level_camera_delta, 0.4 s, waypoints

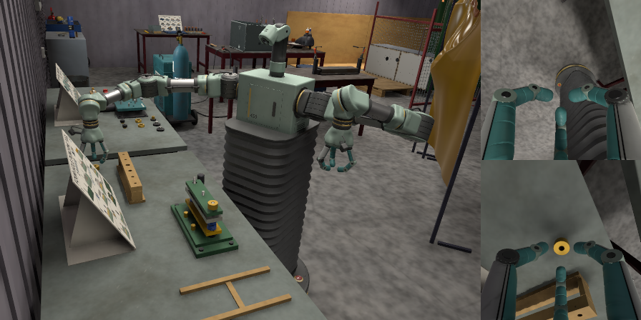R -577 705 1475, 0 100 0, 62 0 79, 47, tips 0 -31 147, 27 16 146, -27 16 147. L 342 522 1127, 0 100 1, -91 0 -42, 27, tips 0 21 132, 19 -11 133, -19 -11 133. Base. Camera 753, 3 41 91, 100 -7 0

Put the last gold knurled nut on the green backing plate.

R501535500500500500501t500500500i500500501m499500500 L500500500500500500499t500500500i500500500m500500500 B500500500
